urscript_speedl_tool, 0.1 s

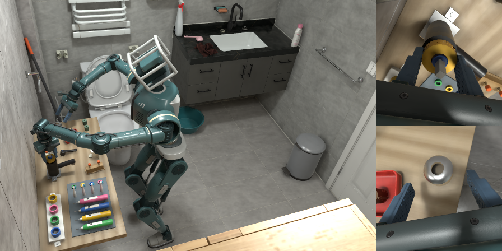R -639 1425 1658, -46 77 -44, -69 0 72, 79. L -583 1366 1265, 3 100 -1, 73 -1 68, 47. Base. Camera 1492, 6 65 76, 100 -9 0

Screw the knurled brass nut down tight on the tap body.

speedl(in_tool([0.000, 0.000, 0.000, 0.00, 0.00, 0.00]), a=5) # right
rq_move(73) # right
speedl(in_tool([0.000, 0.000, 0.000, 0.02, 0.01, 2.09]), a=5) # left
rq_move(169) # left
set_base([0.000, 0.000, 0.00])
